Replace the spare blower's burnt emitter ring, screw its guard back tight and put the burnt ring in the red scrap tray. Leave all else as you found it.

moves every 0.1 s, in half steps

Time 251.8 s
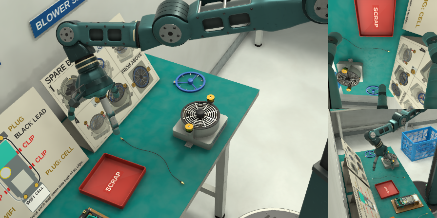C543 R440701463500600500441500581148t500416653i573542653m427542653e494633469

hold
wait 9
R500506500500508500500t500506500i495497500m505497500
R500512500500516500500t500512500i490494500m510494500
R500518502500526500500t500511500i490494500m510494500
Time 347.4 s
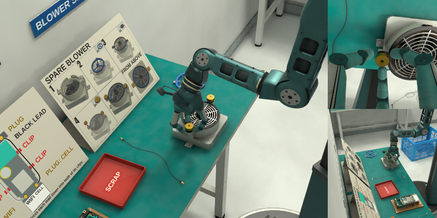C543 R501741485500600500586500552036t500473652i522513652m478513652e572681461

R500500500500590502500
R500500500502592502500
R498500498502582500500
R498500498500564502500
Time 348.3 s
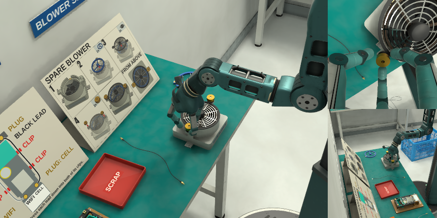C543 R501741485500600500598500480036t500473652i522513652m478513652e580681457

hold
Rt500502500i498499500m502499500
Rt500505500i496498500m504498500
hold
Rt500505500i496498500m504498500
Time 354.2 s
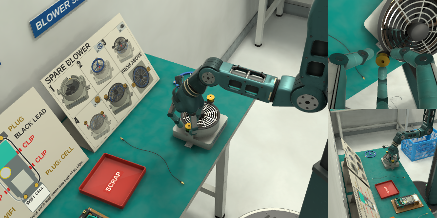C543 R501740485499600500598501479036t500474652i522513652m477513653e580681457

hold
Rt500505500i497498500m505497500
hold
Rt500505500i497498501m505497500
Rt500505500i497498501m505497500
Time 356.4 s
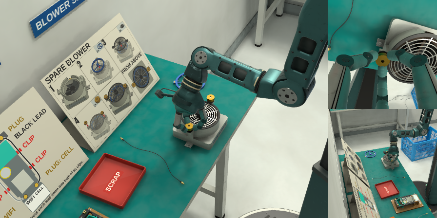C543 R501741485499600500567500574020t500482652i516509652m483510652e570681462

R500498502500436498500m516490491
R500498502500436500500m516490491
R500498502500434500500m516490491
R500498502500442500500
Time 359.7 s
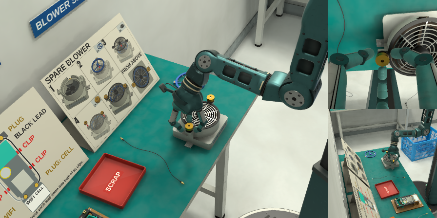C543 R501740485500600500593500536036t500474653i523513653m477513652e574681460

R500502500502590502500
R500500498502582500500
R500498498500564502500
R500500500500540502500
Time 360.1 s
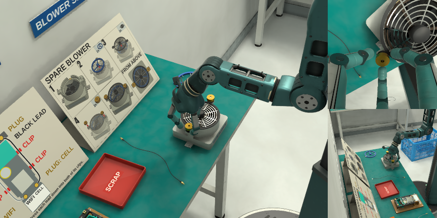C543 R501740485499600500599501484036t500474653i523513653m477513652e580681457

R498500500500518500500
hold
hold
hold
Rt500506500i496497500m504498500
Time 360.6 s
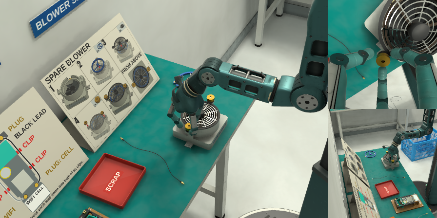C543 R501740485500600500598500480036t500474653i523513653m477513652e580681457

hold
Rt500506500i495497500m504498500
Rt500506500i495497500m504498500
Rt500506500i495497500m504498500
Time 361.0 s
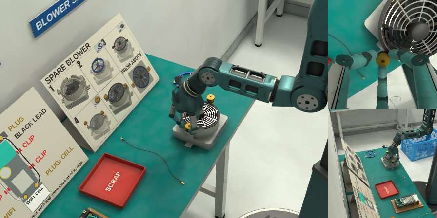C543 R501740485500600500598500480026t500480653i518511653m481511652e580681457

Rt500501500i499500500m504498500
Rt500505497i493496496m506497497
Rt500510495i487493493m511493494
Rt500510495
hold
R502500500500492500500m511494494
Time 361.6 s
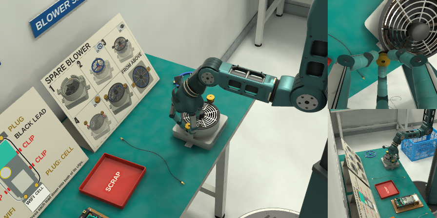C543 R501740485500600500598500480021t500483652i517510653m483510652e580681457

R502500500500480500500
R502500500500464500500
R502500500500448500500t500510496i486492493m513493494
R502500500500438500500t500511495i485491492m514492493
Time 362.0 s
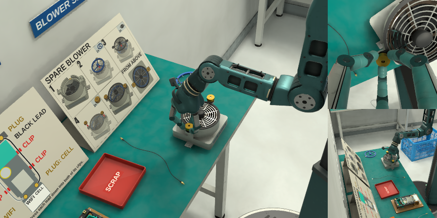C543 R501741485500600501600500505021t500483652i517510652m483510652e579681457

R502500500500434500500t500513494i483490491m516491492
R502498500500434500500
R502498502500434500500
R502500502498434500500t500512494m516491491
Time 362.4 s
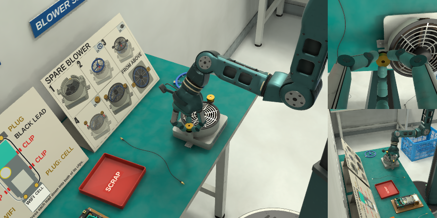C543 R501740485499600501586500551020t500483652i516509652m483510652e574681460

R502500502498434498500
R502498502500434498500
R502498502500434500500
R502498502500434500500
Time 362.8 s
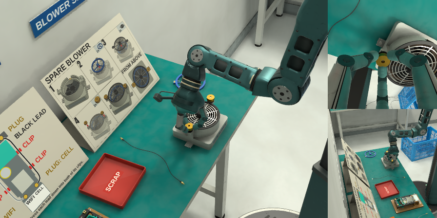C543 R501740485499600500552501585020t500483652i516509652m483510652e567681465

R502498504500434498500
R500498504500442498500
R500498504500456498500
R500496504500472498500
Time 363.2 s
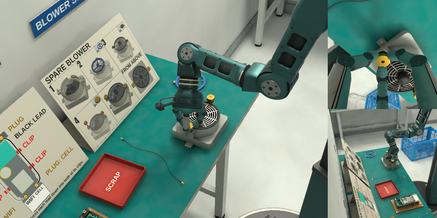C543 R501740485499600499513501599020t500483652i516509652m483510652e560679468

R500498504502486500500
R500498504502496500500
hold
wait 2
Rt500506497i491495496m508495496
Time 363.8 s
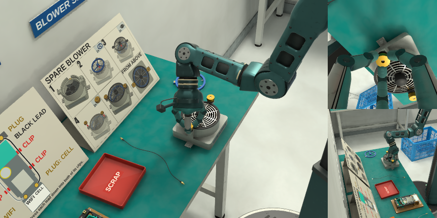C543 R501740485499600499507501600021t500483652i516509652m483510652e559679469

Rt500501500i500500501m501500500
Rt500499500i501500500m499500500
Rt500499500i501501500m499501500
Rt500499499i502501499m498501499
Rt500498499i502501499
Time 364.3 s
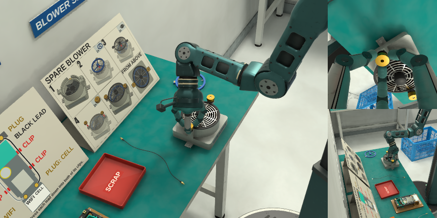C543 R501740485499600500507500600025t500480653i518510653m481511652e559679469

Rt500493499i505503499m495503500
Rt500492500m496502501
Rt500495500i503502500
Rt500499500
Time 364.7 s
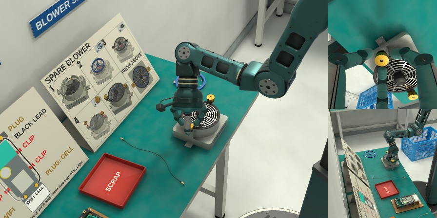C543 R501740485499600500507500600036t500473652i522513652m477513652e559679469

R500500498500510500500t500501500
R500500500500528500500
R500500500500552500500
R502500500500574500500
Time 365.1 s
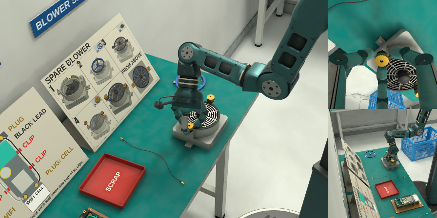C543 R501740485500600500521500598037t500473652i523513652m477513653e562680467

R502500500500588500500
R502502500500592500500
R500502498500592502500
R500500498502590502500
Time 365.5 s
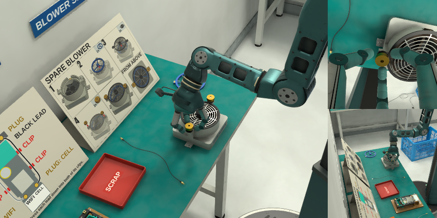C543 R501740485500600500581500559037t500473652i523513652m477513653e572681461

R500500500502590500500
R500500500500592500500
R500500500500582502500
R500500498502564502500
